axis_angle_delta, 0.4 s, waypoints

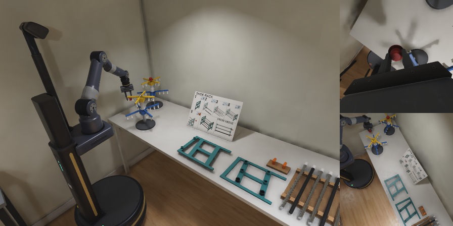R 551 166 211, 1 0 -100, 83 -56 1, 31. Base. Camera -517 -1253 960, 66 58 -48, 62 -78 -10

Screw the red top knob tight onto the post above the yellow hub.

position: -1.6 -5.2 8.3; rotation: -0.02 0.01 1.00 25.9; gripper: 0.0
base: 0.0 0.0 0.0
